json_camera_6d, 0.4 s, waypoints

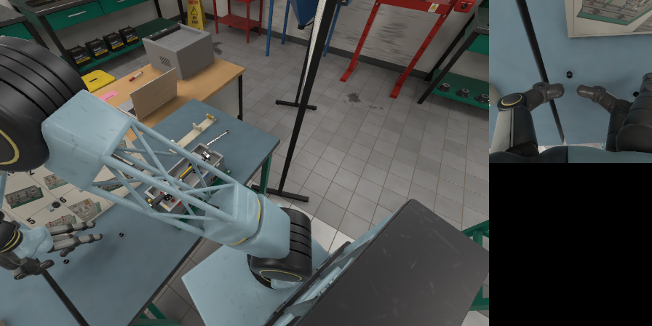R -609 314 678, 0 61 79, 71 -56 44, 20, tips 0 -23 158, 30 125 157, 0 21 161, -30 124 157. Base. Camera 780, 0 -61 -79
{"arm": {"position": [-0.609, 0.314, 0.678], "rotation": [-0.709, -0.557, 0.433, 0.706, -0.558, 0.436], "gripper": 0.020, "thumb": [0.000, -0.023, 0.158], "index": [0.030, 0.125, 0.157], "middle": [0.000, 0.021, 0.161], "ring": [-0.030, 0.124, 0.157]}, "base": [0.000, 0.000, 0.000]}

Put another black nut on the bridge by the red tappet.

{"arm": {"position": [-0.613, 0.335, 0.714], "rotation": [-0.715, -0.553, 0.429, 0.700, -0.563, 0.441], "gripper": 0.020, "thumb": [0.000, -0.023, 0.157], "index": [0.030, 0.125, 0.157], "middle": [0.000, 0.020, 0.160], "ring": [-0.030, 0.124, 0.157]}, "base": [0.000, 0.000, 0.000]}
